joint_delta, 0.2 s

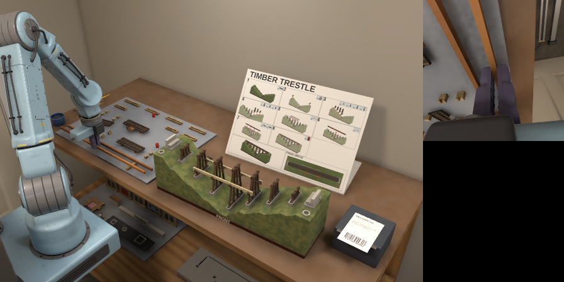R joints -61 25 -33 131 20 34 87, 367 207 41, 1 1 -100, -100 0 -1, 5. Torso joints 512. Base. Camera -320 -878 851, 64 53 -55, 63 -78 -2

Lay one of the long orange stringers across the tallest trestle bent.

R456454450482421568534495 B500500500
